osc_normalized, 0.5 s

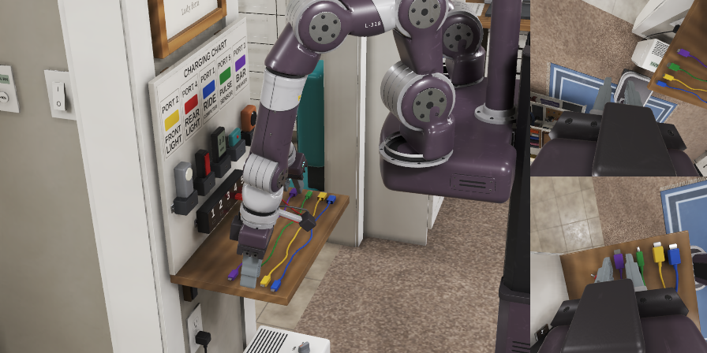R 459 -186 28, -1 -51 -86, -100 2 0, 26. L 352 348 128, 17 2 -99, 17 -99 1, 27. Base. Camera -161 1501 983, 34 -82 -46, -93 -36 -4

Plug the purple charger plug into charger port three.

[0.000, -0.003, -0.064, 0.000, 0.000, 0.000, 0.45, 0.000, 0.000, 0.000, 0.000, 0.000, 0.000, 0.43, 0.000, 0.000, 0.000]
